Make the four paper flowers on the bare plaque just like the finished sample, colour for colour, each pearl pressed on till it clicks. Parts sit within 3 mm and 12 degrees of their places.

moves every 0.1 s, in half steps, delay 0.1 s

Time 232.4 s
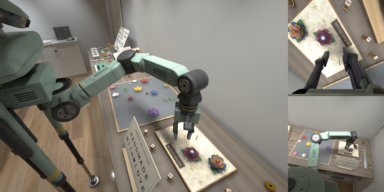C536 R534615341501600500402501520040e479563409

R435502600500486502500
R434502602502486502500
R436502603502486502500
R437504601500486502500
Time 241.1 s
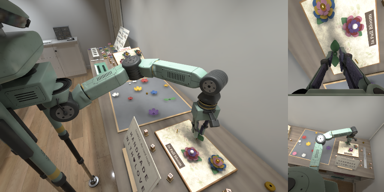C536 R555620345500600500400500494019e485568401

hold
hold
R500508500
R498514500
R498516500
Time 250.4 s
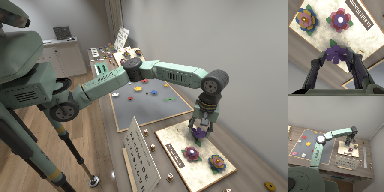C536 R556620345499600500409499541055e486571401

R498514500
R498516500
R500510500
R500508500
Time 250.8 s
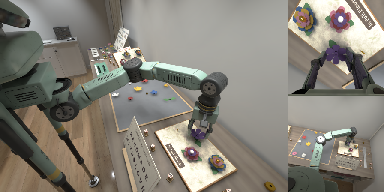C536 R555622345500600500409500541055e486572402

R500510500
R500516500500502500500
R500520500
R500522500
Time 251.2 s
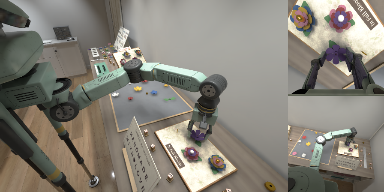C536 R555625345500600500409500541055e486573402

R500518502
R500510502
hold
hold
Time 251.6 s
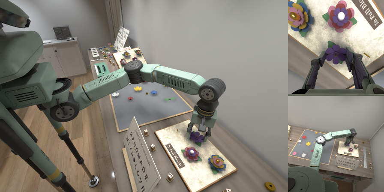C536 R555628346500600500409500541055e486574403

R500500500500500500509
hold
hold
hold
hold
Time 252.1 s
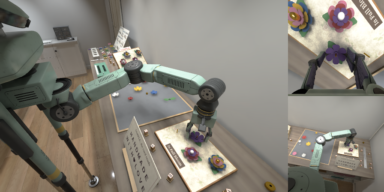C536 R555628346500600500409500541064e486574403

hold
R500488500
R500474500
R491460507
R476454520500500500495
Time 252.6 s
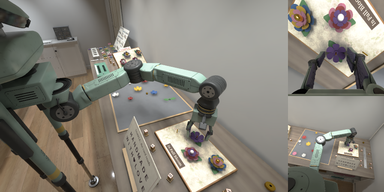C536 R555624346500600500409500541064e486573402

R452462544
R430476560500498500500
R415490573
R411496576
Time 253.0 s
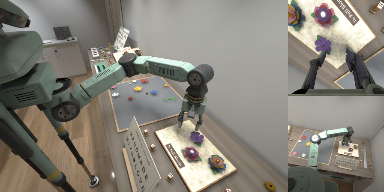C536 R544618355500600500409500541059e479569412

R408500580
R406502580
R407502578500498502500
R409500578
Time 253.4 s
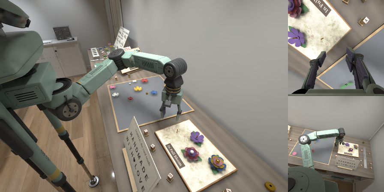C536 R526617371501600500409501541059e462568430

R406500582
R406502580
R408502580500498502500
R408500580
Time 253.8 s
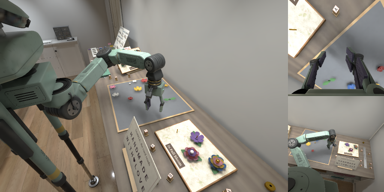C536 R507618387501600500408501540059e442569444

R406500582
R406500580e377518527
R409502578500498502500e366494512
R408502580e363492502
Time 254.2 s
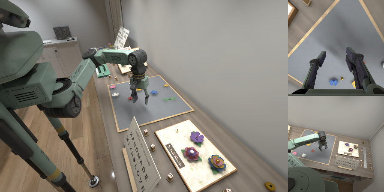C536 R488617403501600500408501539059e417573452

R408500580e366502494
R409500578e365494480
R409500578500498502500e372496470
R409500578e382512467
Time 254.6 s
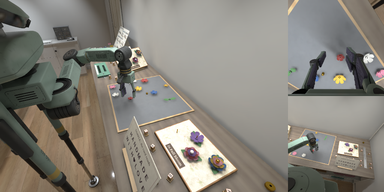C536 R470618420501600500408501538059e388572450

R411502578e386500455
R413506576e396500450
R426516564e419514461
R441528549
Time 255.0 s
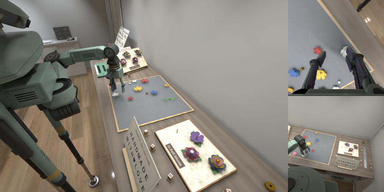C536 R451618435501600500407501537059e364573442

R467532531
R487526513
R498516502
hold
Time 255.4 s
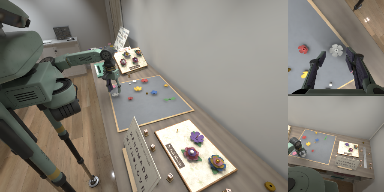C536 R445624441500600500407500538059e356578438

R500500500500498500500
hold
R502500500
R502510500
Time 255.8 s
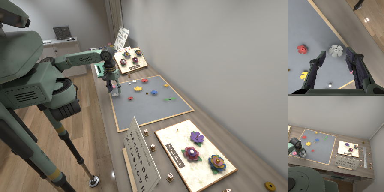C536 R445624441500600500407500537059e356578438

R500520500
R500528500
R500528500
R500522498
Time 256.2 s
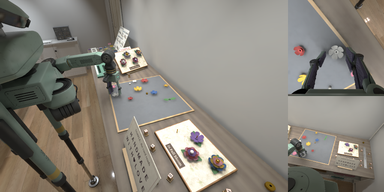C536 R445629441500600500407500537059e356580438

R500514500
hold
R500502500
R500500500500500500486
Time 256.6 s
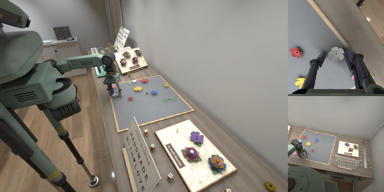C536 R445631441500600500407500537059e355582438

hold
hold
hold
hold
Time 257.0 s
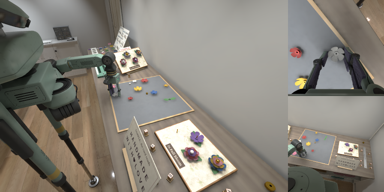C536 R445631441500600500407500537046e355582438

hold
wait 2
R500490500
R500480500
R500470500
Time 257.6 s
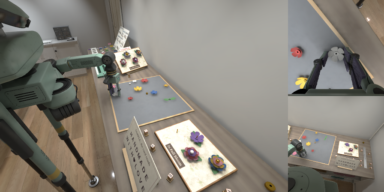C536 R445630441500600500407500537045e355582438

R500468500
R500470500
R500476500
hold
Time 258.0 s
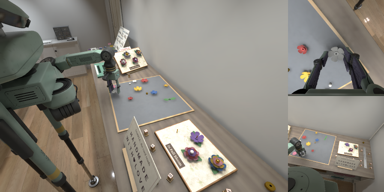C536 R445624441500600500407500537045e356579438

R500496500
hold
hold
R507496493
R518492484
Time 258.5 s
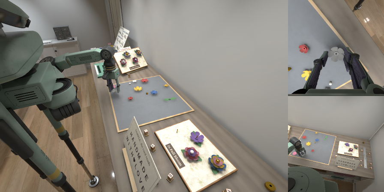C536 R445623441500600500407500537045e356578438

R537486469
R552480457
R570476442
R578476433e588454528
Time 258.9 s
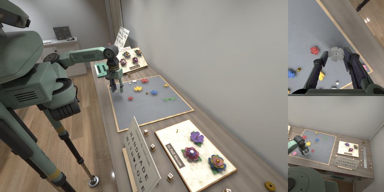C536 R454619433500600500407500537045e363574441

R583482429e598454525
R587488426e604456522
R587496424
R589498424
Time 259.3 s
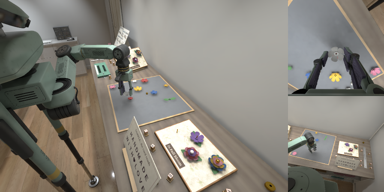C536 R471616419500600500407500537045e383565447

R589500426e625502515
R587500428e626512509
R587502426
R587500426e622502487
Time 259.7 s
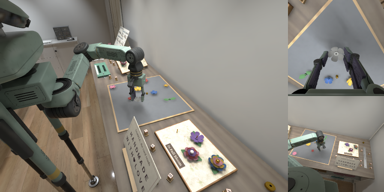C536 R489616403499600500407499537045e408562449

R587500424e626516481
R587500428e617512472
R587500428
R587500428500498498500
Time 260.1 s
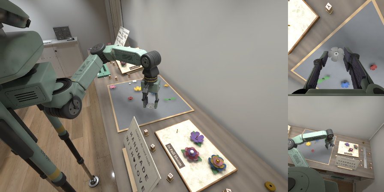C536 R507616388499600500407499537045e434563445

R587500426
R587500426
R587500426
R587500428
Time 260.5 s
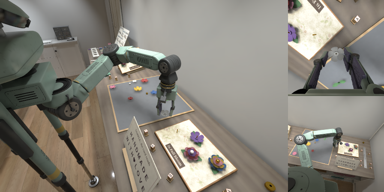C536 R525616372499600500407499536045e455562434

R587500430
R589500428
R587502430
R576504437
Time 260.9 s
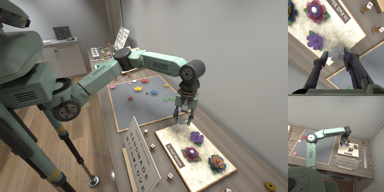C536 R542616357499600500407499536045e473563418

R563508447
R550512460
R532516477
R519514490
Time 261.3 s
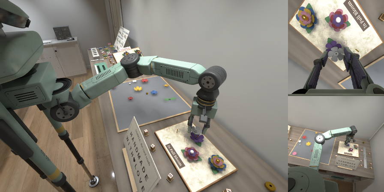C536 R554618346499600500407499536045e483566403

R508510499
hold
hold
hold
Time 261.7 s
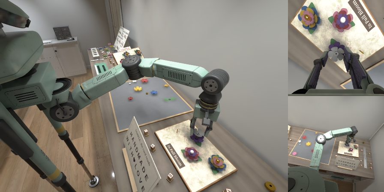C536 R556619346500600500407500536045e485567401

R498506500
R498512500
R498514500
R500510500
R500508500
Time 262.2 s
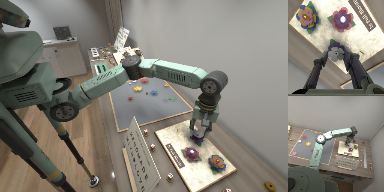C536 R556621346500600500407500536045e485568401

R500510500
R500514500
R500516500
R500512500
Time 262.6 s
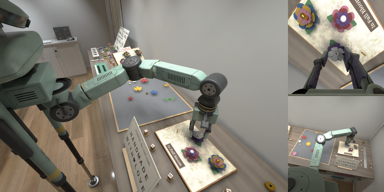C536 R556623346500600500407500536045e485569402

hold
hold
hold
R500500500500500500509
hold
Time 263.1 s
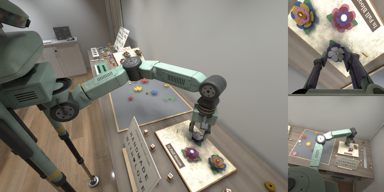C536 R556625346500600500407500536045e485570402

hold
hold
hold
hold
R500488502
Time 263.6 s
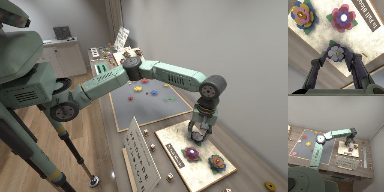C536 R556625346500600500407500536054e485570402

R499476506500500500491
R496466524500498500500
R492464547500496500500
R487472581500490500500
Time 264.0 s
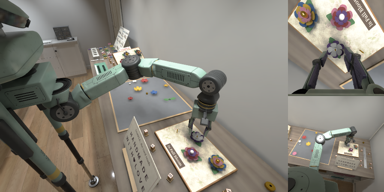C536 R555620349500600500406500535047e484568402

R485486601500486500500
R481496617500484502500
R482498615500484502500
R481500619500482500500
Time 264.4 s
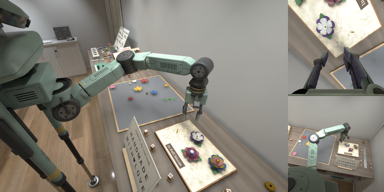C536 R552617370500600500403500526046e476566414

R481500617500482500500
R481502617500484500500
R481502617502484502500
R482500615502484500500
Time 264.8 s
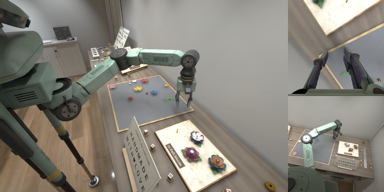C536 R548617394500600499401501514046e466566427

R481500619502482500500
R481500619500484500500
R482502615500484502500
R481502617500484500500
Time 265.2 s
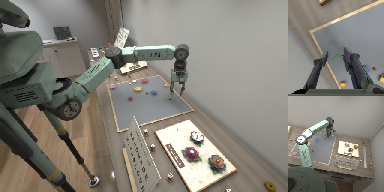C536 R544617418500600500400500503046e457567434

R481502617500484500500
R481500617502482500500
R481500617502482500500
R482502615502484500500
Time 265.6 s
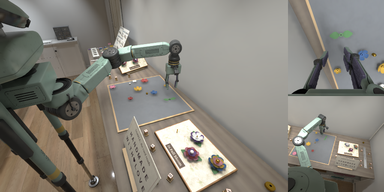C536 R540617442500600500401500490046e451569439

R482508609500484500500
R486518593500486500500
R489528575502488500500
R494530544
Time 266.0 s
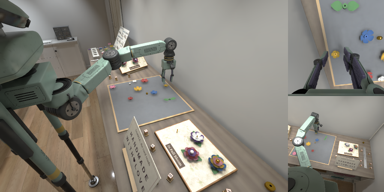C536 R537620463500600499402500480045e450571440

R498528518502496500500
R500516504
hold
R500500500
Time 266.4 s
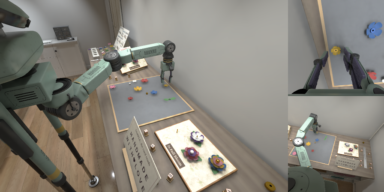C536 R536624467500600500403500477046e451574441

hold
hold
R500510498
R500520498
R500530498
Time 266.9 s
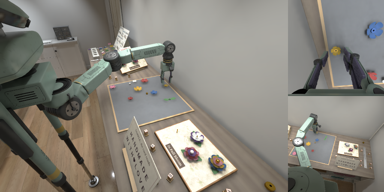C536 R536626467500600500403500477045e450574441

R502530500
R500524500
R500514500
hold
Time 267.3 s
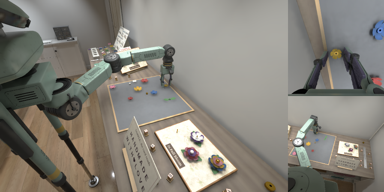C536 R536631467500600500403500477046e450577442

hold
R500500498500500500487
hold
hold
hold
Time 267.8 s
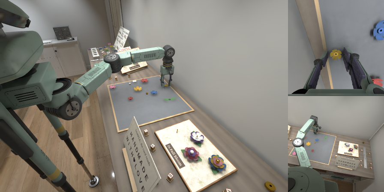C536 R536631467500600500403500477042e450577442

hold
hold
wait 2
R500490500
R500480500
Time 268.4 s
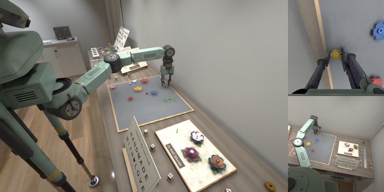C536 R536631467500600500403500477033e450577442

R502468500
R502466500
R500470500
R498478502
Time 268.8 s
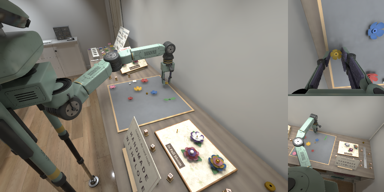C536 R537625467500600500403500477033e450575441

R500488502
hold
R500500500
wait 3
R501498490
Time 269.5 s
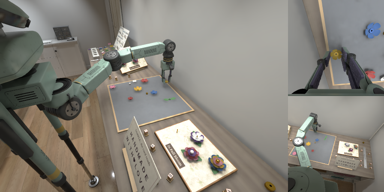C536 R536623467500600500403500477033e451573441

R504492476
R508484453
R510478433500502500500
R514476411e497472492
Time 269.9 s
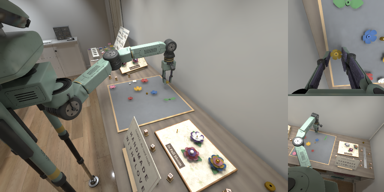C536 R537621460500600500403500477033e450572440

R515476397
R518482387
R518488385
R519494383
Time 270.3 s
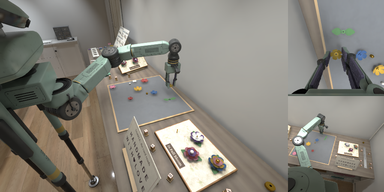C536 R541616439500600501402500478033e451567438

R518498385
R518500389
R518500387
R518500385
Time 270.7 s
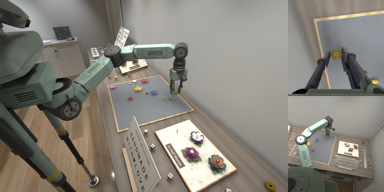C536 R544616416500600500403500478033e456565434

R518500387
R518500387
R518500389
R518500387500502500500
